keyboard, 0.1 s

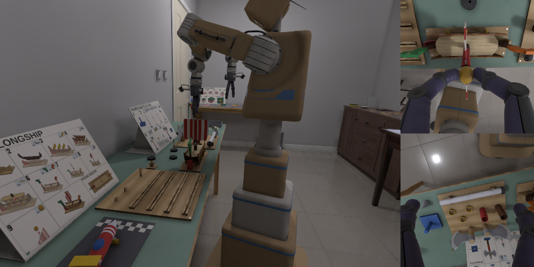R 195 109 1407, 0 100 0, -42 0 -91, 126, tips 0 -74 146, 0 74 147. L -22 179 1086, -1 100 0, 15 0 99, 17, tips 0 15 146, 0 -18 146. Base. Camera 423, 0 25 97, 100 -2 0

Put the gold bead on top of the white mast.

L> z6 thumb 0 3 0 index 0 -2 0
